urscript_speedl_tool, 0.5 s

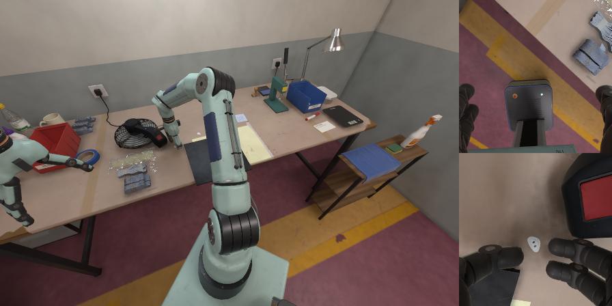R -311 683 699, -6 100 7, -55 -9 83, 27, tips 0 -25 159, 15 24 160, -15 24 160. L -503 437 252, 0 100 0, 41 0 91, 152, tips 0 92 177, 15 -91 178, -15 -91 178. Camera 704, 0 74 67, 100 0 0

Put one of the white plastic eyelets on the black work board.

speedl(in_tool([0.006, -0.004, 0.045, 0.00, 0.00, 0.00]), a=5) # right
rq_move(210) # right
set_thumb([0.000, 0.000, 0.000]) # right
set_index([0.000, 0.000, 0.000]) # right
set_middle([0.000, 0.000, 0.000]) # right
speedl(in_tool([0.000, 0.000, 0.000, 0.00, 0.00, 0.00]), a=5) # left
rq_move(0) # left
set_thumb([0.000, 0.000, 0.000]) # left
set_index([0.000, 0.000, 0.000]) # left
set_middle([0.000, 0.000, 0.000]) # left
